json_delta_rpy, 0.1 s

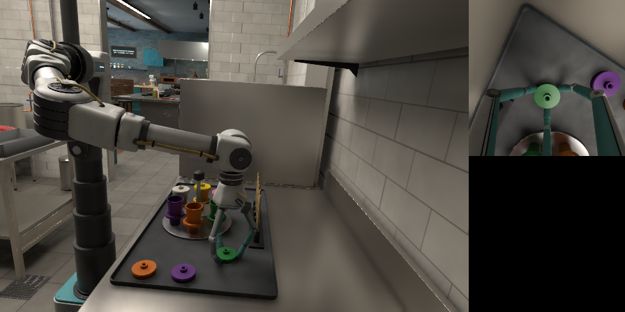R 598 -381 16, 0 0 -100, -100 -2 0, 51, tips 0 -31 199, 28 17 199, -28 17 199. Base. Camera 639 -1026 462, -6 96 -26, 100 8 6

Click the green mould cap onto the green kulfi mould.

{"arm": {"position": {"x": 0.0, "y": 0.0, "z": 7.0}, "grip": 0.21}}
